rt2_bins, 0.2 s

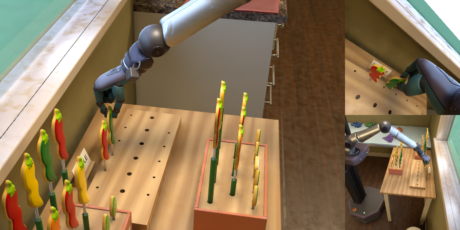R 745 257 171, 0 0 -100, 99 16 0, 0, tips 15 38 124, 17 56 126, 7 44 67, -10 41 59, -21 40 54. Base. Camera 250 1181 863, 28 -78 -56, -94 -34 2

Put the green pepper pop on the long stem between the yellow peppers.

0 128 128 132 128 128 128 255 129 127 129 128 128 128 128 128 127 128 128 128 128 128 127 128 128 128
